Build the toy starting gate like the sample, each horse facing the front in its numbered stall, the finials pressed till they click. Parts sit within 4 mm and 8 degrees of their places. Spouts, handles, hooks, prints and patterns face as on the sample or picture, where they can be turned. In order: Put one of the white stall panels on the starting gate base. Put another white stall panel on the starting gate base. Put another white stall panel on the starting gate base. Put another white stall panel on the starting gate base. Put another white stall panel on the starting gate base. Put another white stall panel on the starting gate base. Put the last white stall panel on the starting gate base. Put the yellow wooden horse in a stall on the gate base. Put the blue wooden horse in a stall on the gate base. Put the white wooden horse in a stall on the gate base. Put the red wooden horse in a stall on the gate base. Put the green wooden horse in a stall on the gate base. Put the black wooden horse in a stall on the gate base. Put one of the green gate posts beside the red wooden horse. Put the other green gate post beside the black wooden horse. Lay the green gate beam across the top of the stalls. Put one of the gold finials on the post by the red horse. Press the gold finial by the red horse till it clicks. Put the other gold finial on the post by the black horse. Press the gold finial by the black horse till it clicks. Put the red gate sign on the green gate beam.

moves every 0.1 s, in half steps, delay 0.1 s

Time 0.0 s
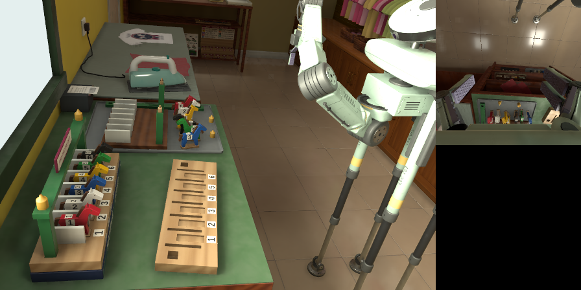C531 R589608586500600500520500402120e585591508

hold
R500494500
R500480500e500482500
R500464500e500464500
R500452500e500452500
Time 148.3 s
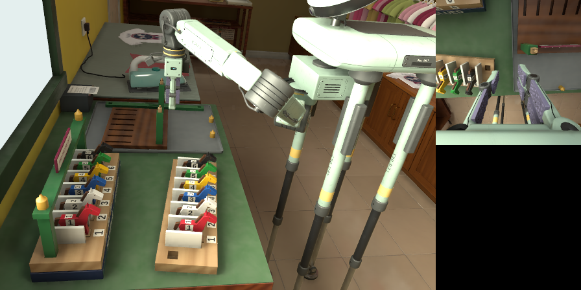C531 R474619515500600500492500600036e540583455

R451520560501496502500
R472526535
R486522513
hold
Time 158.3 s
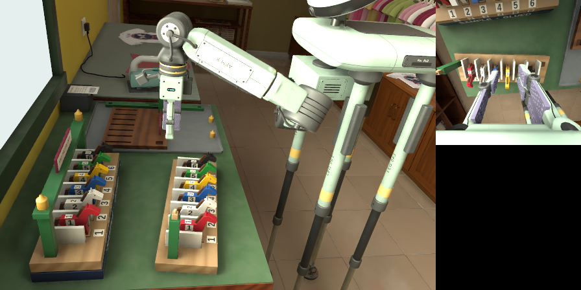C531 R480611454500600499497501600038e563587446

R481506619503498501500
R480506622503498501500
R481504621
R481504621502498499500
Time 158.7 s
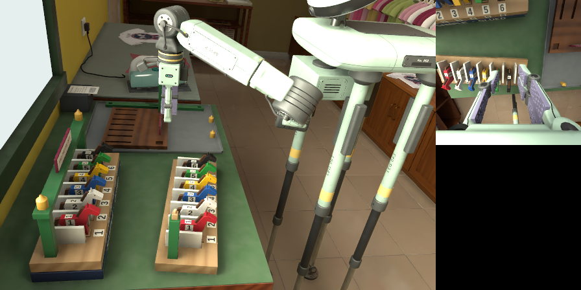C531 R476612478500600500496500600038e557583449

R481506619
R480506622500498500500e432500529
R481506619501498502500e428504531
R481506619503498501500e422510536
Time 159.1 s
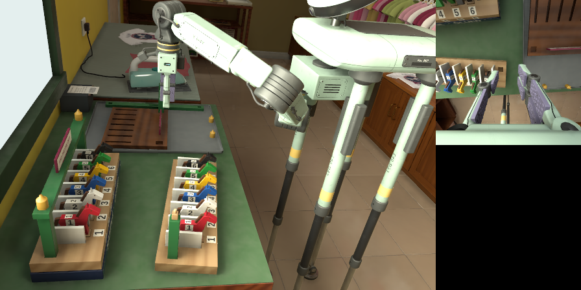C531 R472613503500600499494501600038e545580455

R482504617e421510543
R481504619502498499500e423502553
R481506619e430492563
R482506619501498502500e425506566
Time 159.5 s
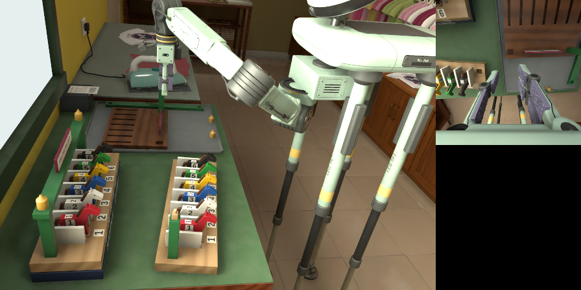C531 R468614527501600500493500600038e529581464

R481506621501498502500e426512572
R482508617e437500578
R482508617500498500500e447492584
R482508619e441508587
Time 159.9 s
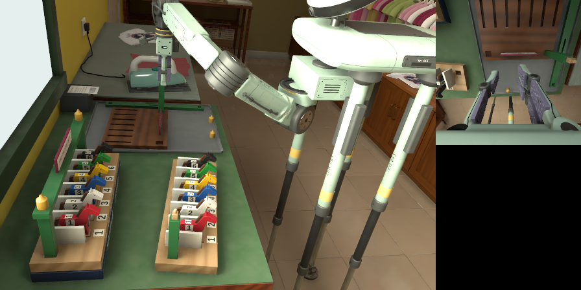C531 R464615552501600499492501600038e515581479

R481512619501498502500e439524592
R482516617e449520594
R483522614
R484524607501498502500
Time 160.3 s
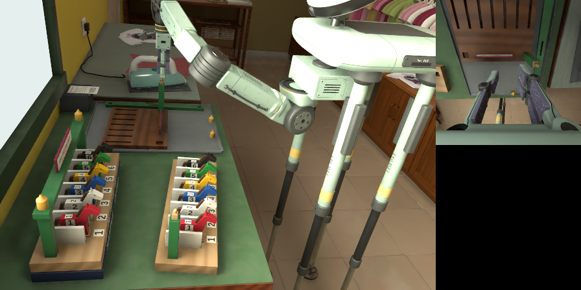C531 R460618576501600499491501600038e503584498

R487530577
R490530549
R494520520
R498506505
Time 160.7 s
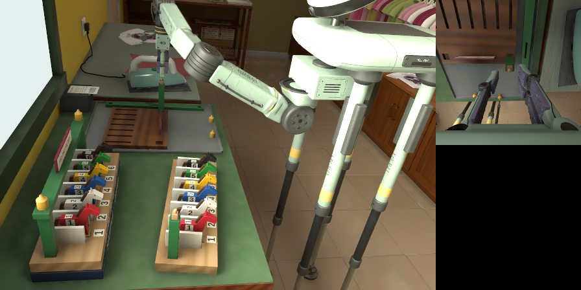C531 R458623590500600499490501599038e498586513

hold
hold
R499514498502498499500
R499530498502496499500
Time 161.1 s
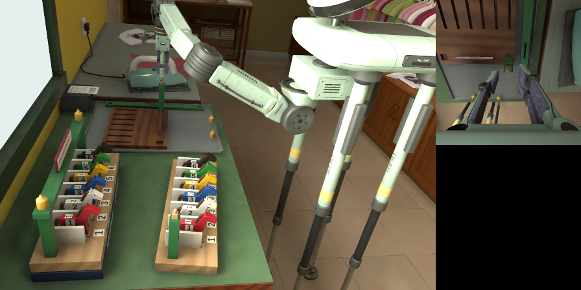C531 R458624591500600500490500599038e498586513

R499548498
R500558500
R500562500
R500556500
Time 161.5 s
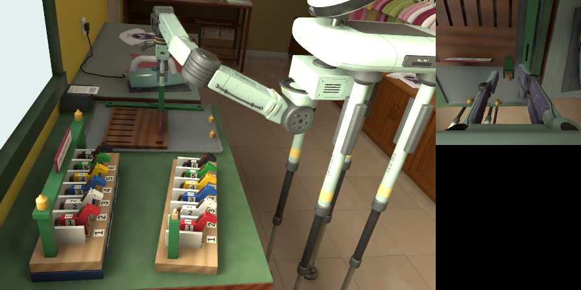C531 R458634590500600500488500599038e496590511

R500544500
R500530500
hold
hold
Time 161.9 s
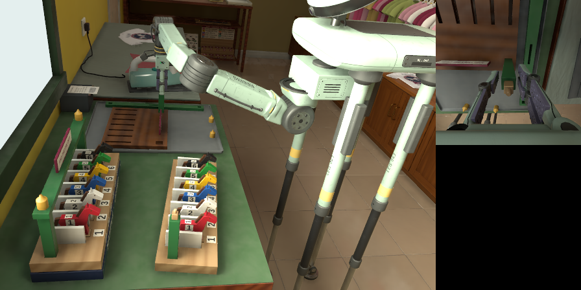C531 R458642590500600500488500599038e495594509

hold
R500500500500500500474
hold
hold
hold
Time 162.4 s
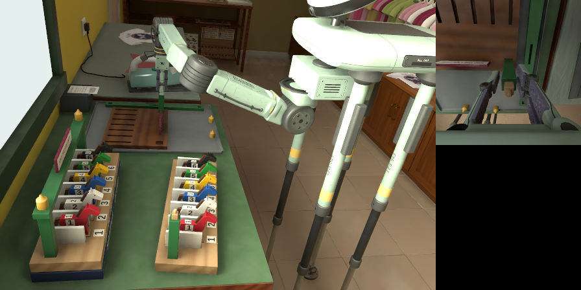C531 R458642590500600500488500599031e495594509

hold
hold
hold
hold
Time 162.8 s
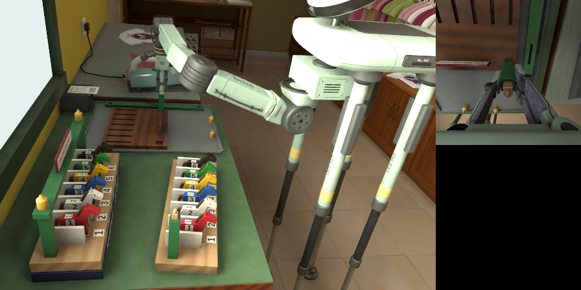C531 R458642590500600500488500599022e495594509

hold
hold
R500484500
R500462500
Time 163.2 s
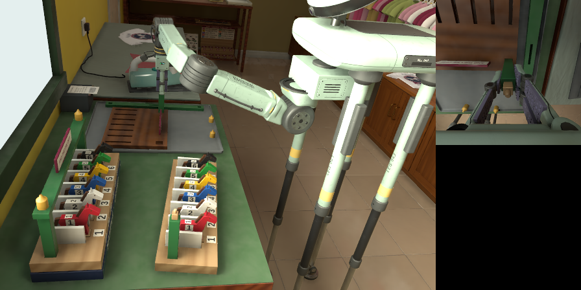C531 R458642590500600500488500599022e495594509

R503434492
R506416480
R513408457
R521414435500502500500
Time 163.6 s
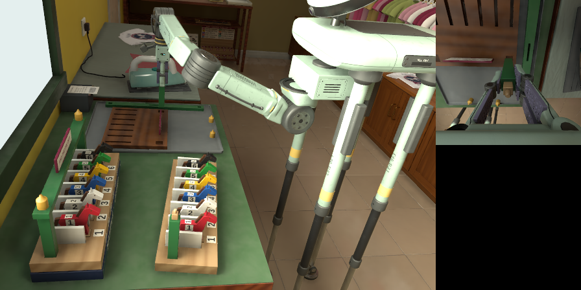C531 R458631589500600500488500599022e497589509

R526436415500504500500
R531454402e534488418
R532472394499504498500
R533484390499504498500
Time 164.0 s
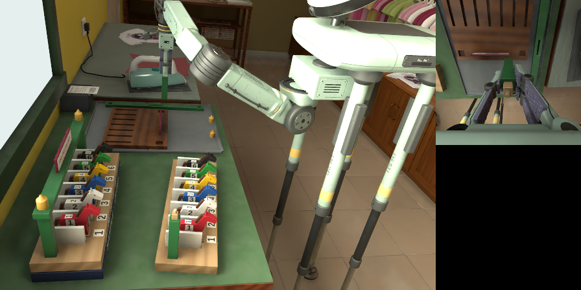C531 R463616573499600501490499599022e504583496

R533496390499504498500
R534502389497504499500
R534510389499504498500
R533512392499504498500
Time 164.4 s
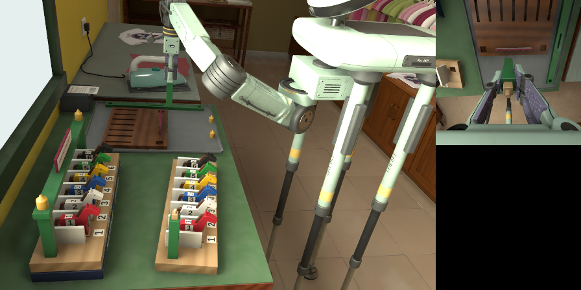C531 R470614550499600501493499600022e514584477

R533516390499504498500e555536419
R534518389e563536422
R533520390499504498500e582516429
R534520389499504498500e589512434
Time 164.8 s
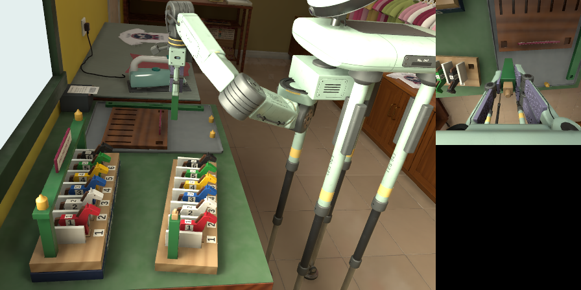C531 R478617528499600501495499600022e526591460

R534522389499504498500e596506442
R532526394500504500500e595510449
R530530400e596504460
R529534405497502499500e590506467
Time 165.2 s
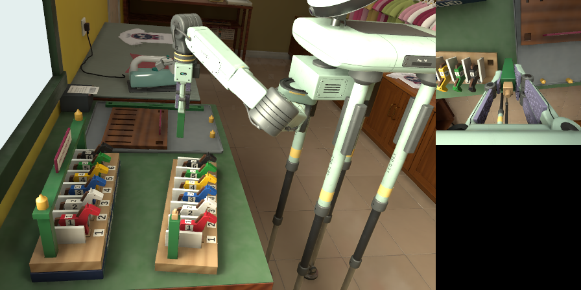C531 R485622506500600501498499600022e546593448

R521534431497502499500e562512478
R513532461e534518484
R506520484500502500500e514510493
Re504504498
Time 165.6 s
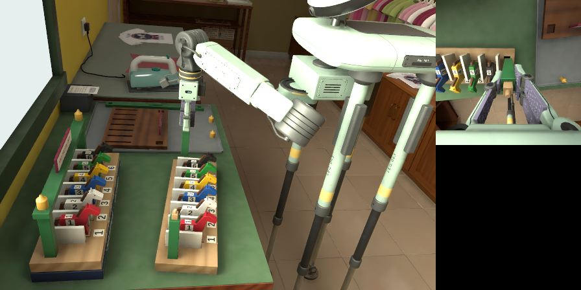C531 R489629492500600500499500600022e560596442

hold
hold
R498514501
R498526501
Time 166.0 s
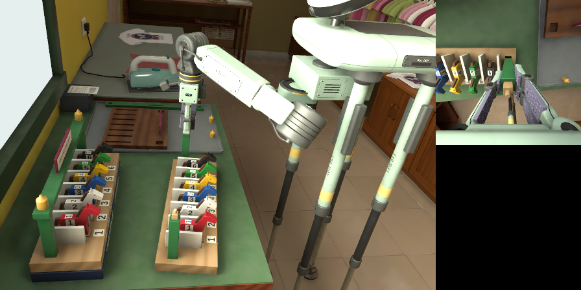C531 R490630491500600500500500600022e560596442

R500530500
R500526500499500498500
R500520500
R500520500
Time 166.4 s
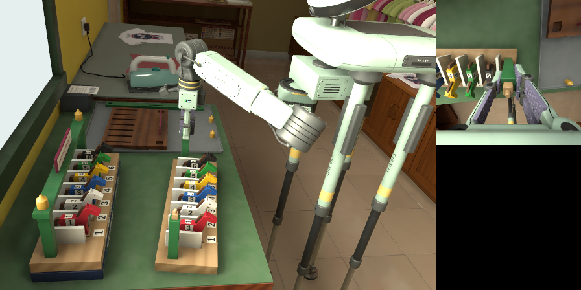C531 R489635491500600500500500600022e561598441

R500520500
R500520500
R500522500
R500526500
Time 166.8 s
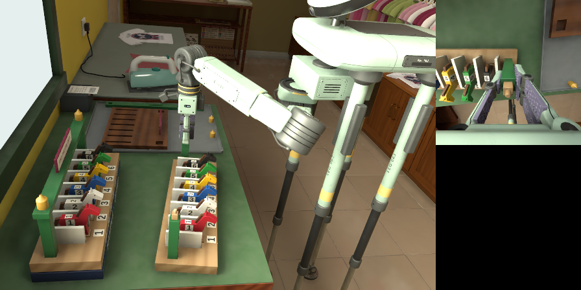C531 R489639491501600500500500600022e560600441

R498528501
R497526499
R497520499
hold
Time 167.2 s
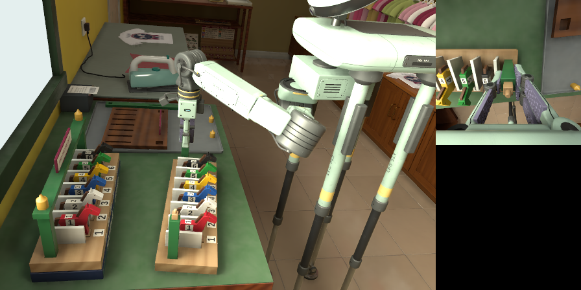C531 R489642491501600500500500600022e560602440

hold
R497512499
R500504500500500500513
R500502500
hold
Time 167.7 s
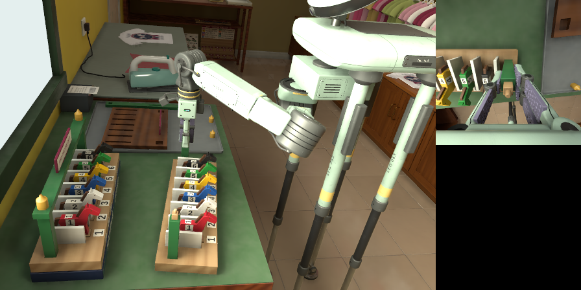C531 R489642491501600500500500600022e561601440

hold
hold
hold
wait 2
R500482500
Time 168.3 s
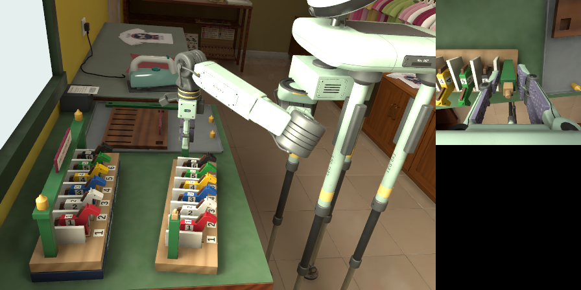C531 R489642491501600500500500600035e561602440

R500462500
R499432503
R499414507
R496408530
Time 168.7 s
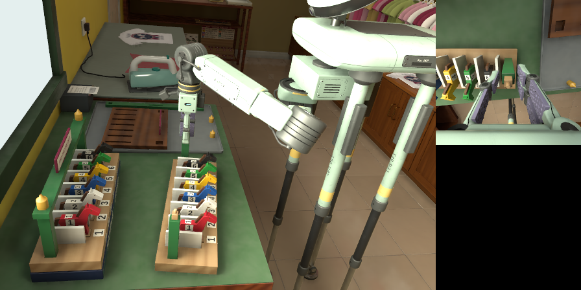C531 R489635491500600500500500600035e560598441

R496424557500498500500
R492456587
R490492602500496500500
R491520608
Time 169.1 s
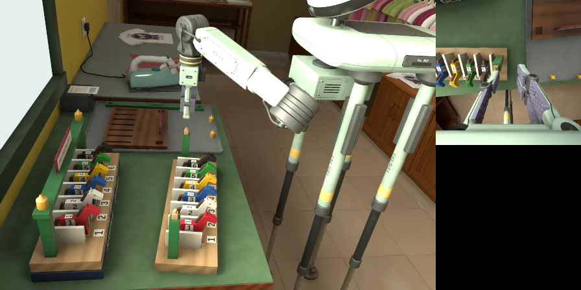C531 R488619502500600500499500600035e554587447

R491532608e427498532
R492538605502498499500e415518531
R491542604502496499500e416518537
R491544604e412524543
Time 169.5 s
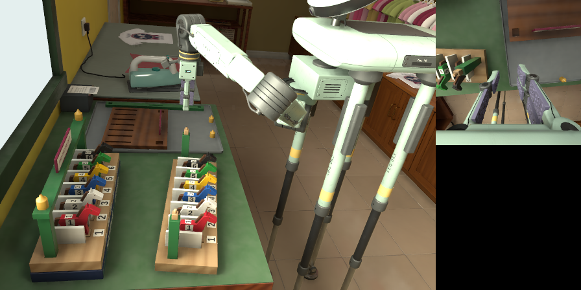C531 R486625523501600499498501600035e540585455

R491544604501496502500e415520550
R491546604e425508557
R491544604e424516564
R491544604503498501500e419530568
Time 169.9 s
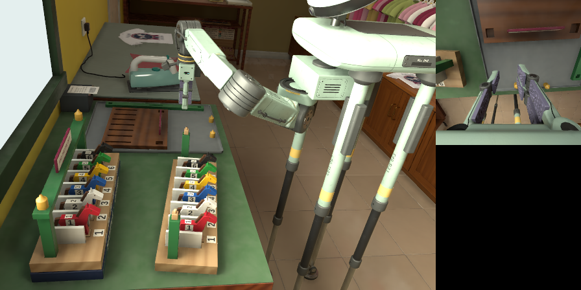C531 R484634545501600499495501600035e522588465

R489544604503496501500e426526574
R490544602
R491542604501498502500
R490542602500498500500
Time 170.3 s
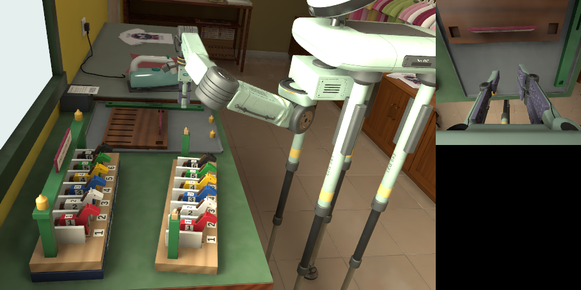C531 R482643566501600500493500600035e507592480

R490542602501496502500
R491544604
R491544604503498501500
R488542598503498501500
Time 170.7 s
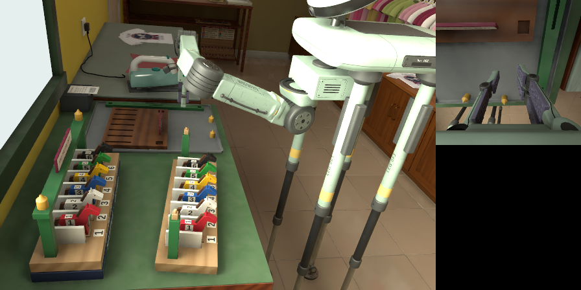C531 R480652587500600499491501600035e498593499

R490538593
R492528572501498502500
R494520549
R495510522
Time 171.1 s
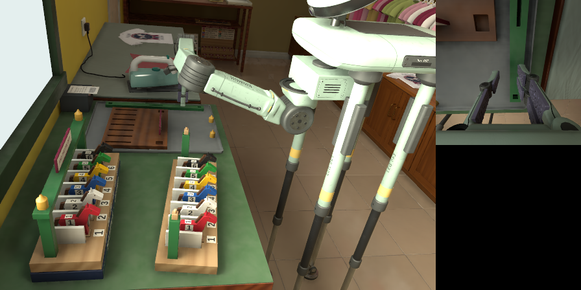C531 R479659606501600499490501599035e493597517

hold
hold
hold
R481500498
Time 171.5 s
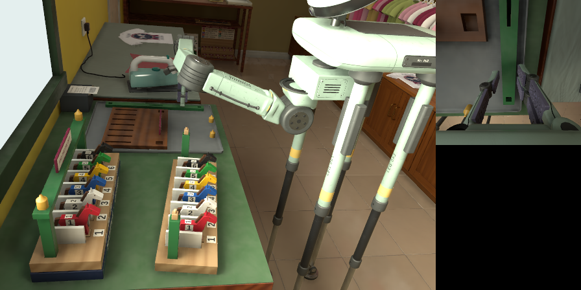C531 R478661609500600500489500599035e492598520

R461500496e496514500
R436500495
R417500492
R412500490
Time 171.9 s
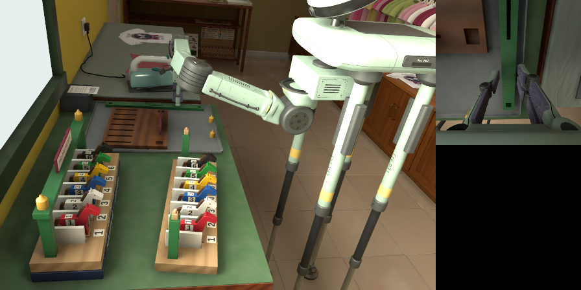C531 R471660608500600500489500599035e491600520

R414500491
R426504493
R444512493
R468518497
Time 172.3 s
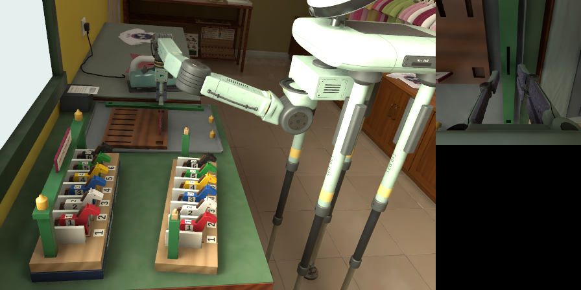C531 R454661606501600500489500599035e490603524

R487520500
R496512497
R500506491500498500503
R502500490
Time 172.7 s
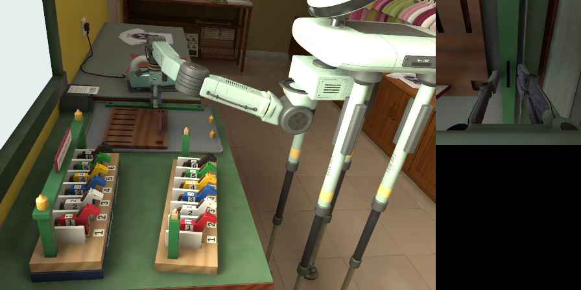C531 R449664606500600500489500599035e490605525

R503502492
R500508496
R499514498
hold
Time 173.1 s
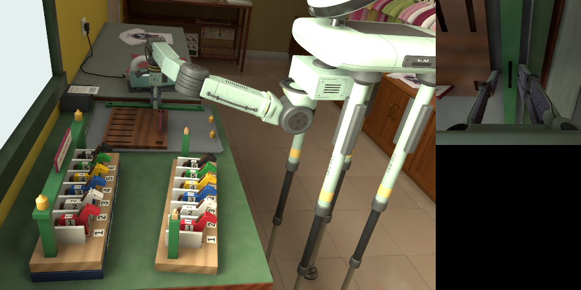C531 R450665604500600500489500599038e490605523

hold
hold
R500500500500500500481
hold
hold
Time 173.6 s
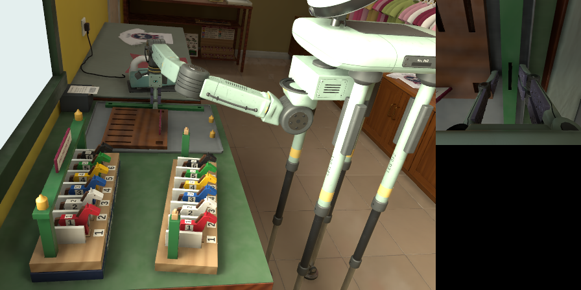C531 R450666604500600500489500599038e490606523

hold
hold
hold
hold
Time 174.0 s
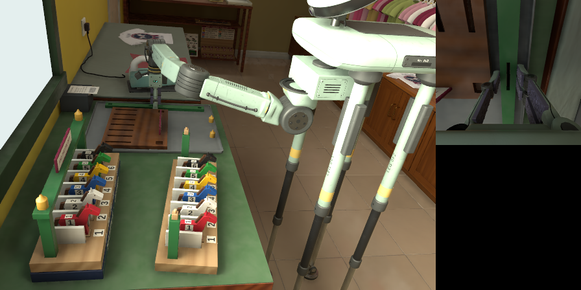C531 R450666604500600500489500599030e490606523

hold
hold
hold
R500482500
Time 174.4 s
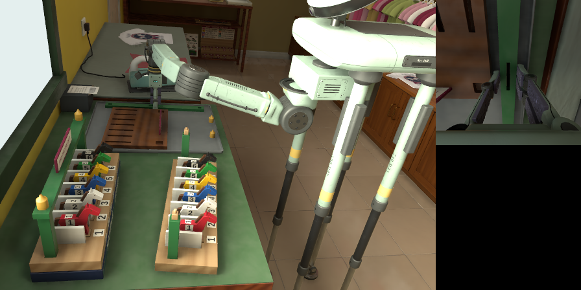C531 R450666604500600500489500599030e490606523

R501460497500502500500
R503428492
R504408480500506500500
R508398465500510500500
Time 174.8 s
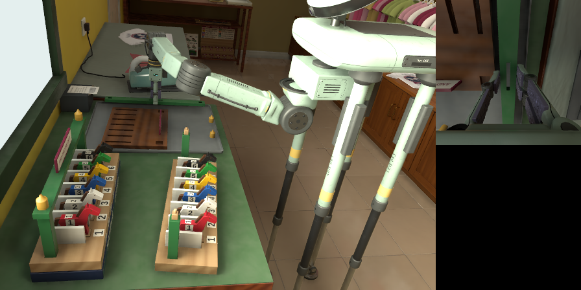C531 R450656603500600500490500599030e491602523

R511400448500516500500
R517410432500520500500
R518420421500524500500
R520434411499526498500
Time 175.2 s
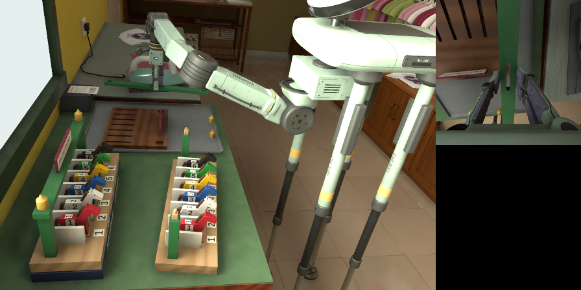C531 R453637592500600501502499600030e495593515

R521442404499528498500
R524452400499530498500
R525456393497532499500
R525466393497532499500e534502416
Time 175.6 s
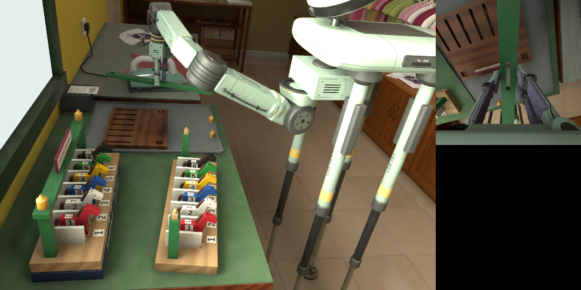C531 R458625572500600501522499598030e501587498

R525470389499532498500
R525476389499532498500
R525480389499532498500
R526484391499534498500
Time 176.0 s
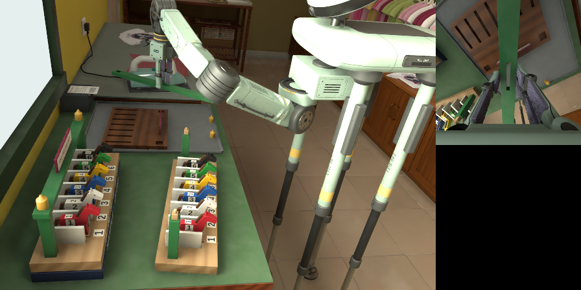C531 R463619550500600500544500590030e509588481

R525484389499534498500
R525484389500532500500e565502430
R525486389499532498500e573494435
R525484389499534498500e580486440
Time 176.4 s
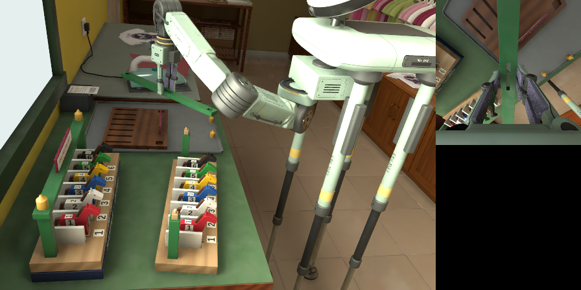C531 R469616527500600501564500577030e520591465

R525484389499534498500e577492447
R527484388498532501500e582488453
R525486389498532501500e575496458
R527486388497532499500e579490465
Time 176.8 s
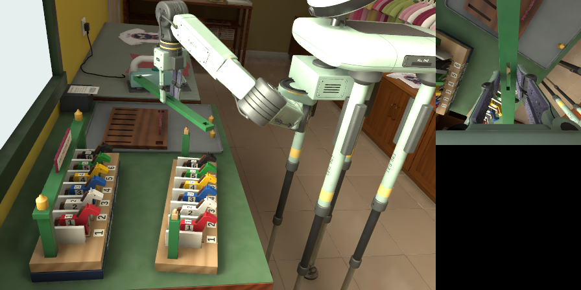C531 R474613505500600500580500560030e536589454

R525486389499534498500e572496471
R525488389500534500500e573492477
R525492387500534500500e567498478
R526496386498532501500e568492484
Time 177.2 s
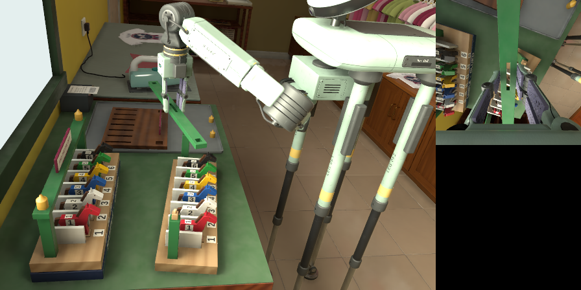C531 R480610482500600501592500539030e552588448

R526500391497532499500e555504485
R527506388497534499500e554504488
R525514389500534500500e550506488
R524530396500530500500e547514487
